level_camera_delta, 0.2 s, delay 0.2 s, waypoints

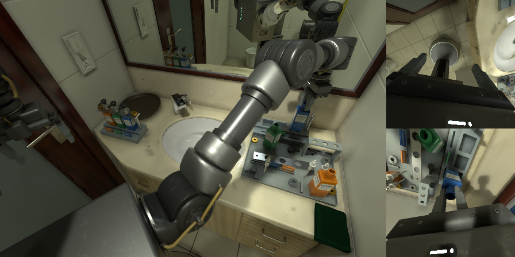R 409 493 582, 0 100 -1, -12 1 99, 21. L -424 347 306, 0 100 0, 84 0 55, 110. Base. Camera 690, -6 71 70, 100 9 0

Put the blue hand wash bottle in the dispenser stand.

R514518522501501500495 L499500500 B500500500
